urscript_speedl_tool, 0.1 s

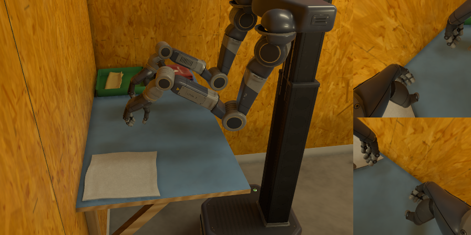R -165 655 1306, 1 99 -10, -97 -2 -22, 30, tips 15 25 124, 21 70 125, 4 69 125, -13 70 122, -28 71 109. L -155 656 1112, 0 99 11, 99 2 -12, 29, tips 15 -25 124, 21 -69 125, 4 -69 125, -13 -70 122, -28 -72 109. Base. Camera 1564, 0 50 87, 100 1 0

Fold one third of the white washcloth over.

speedl(in_tool([0.006, -0.001, -0.001, 0.00, 0.00, 0.00]), a=5) # right
rq_move(176) # right
set_thumb([0.000, 0.000, 0.000]) # right
set_index([0.000, 0.000, 0.000]) # right
set_middle([0.000, 0.000, 0.000]) # right
set_ring([0.000, 0.000, 0.000]) # right
set_little([0.000, 0.000, 0.000]) # right
speedl(in_tool([-0.006, 0.003, -0.001, 0.00, 0.00, 0.00]), a=5) # left
rq_move(177) # left
set_thumb([0.000, 0.000, 0.000]) # left
set_index([0.000, 0.000, 0.000]) # left
set_middle([0.000, 0.000, 0.000]) # left
set_ring([0.000, 0.000, 0.000]) # left
set_little([0.000, 0.000, 0.000]) # left
set_base([-0.046, 0.296, 0.11])
